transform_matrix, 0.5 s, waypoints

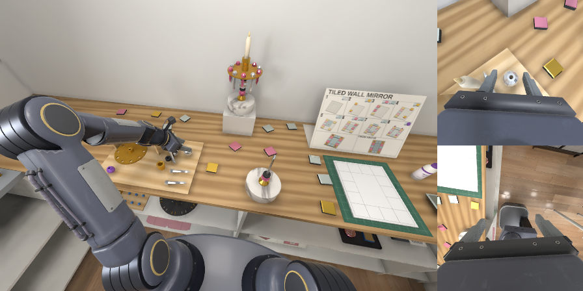R 118 -484 1192, 0 0 -100, -98 -21 0, 110. L 525 240 925, 45 -46 -76, -71 -71 1, 56. Base. Head 8 49. Camera 48 11 1504, 65 9 -75, 14 -99 0
right matrix: 0.211 -0.978 -0.003 0.118 -0.978 -0.211 -0.001 -0.484 0.000 0.003 -1.000 1.192; gripper: 0.110
left matrix: 0.542 -0.709 0.451 0.525 -0.539 -0.705 -0.461 0.240 0.645 0.007 -0.764 0.925; gripper: 0.056
base: 0.000 0.000 0.000
head: 0.141 0.855

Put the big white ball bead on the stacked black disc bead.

right matrix: 0.211 -0.978 -0.002 0.118 -0.978 -0.211 -0.001 -0.483 0.001 0.002 -1.000 1.192
left matrix: 0.531 -0.720 0.447 0.523 -0.553 -0.694 -0.462 0.236 0.642 -0.002 -0.766 0.883
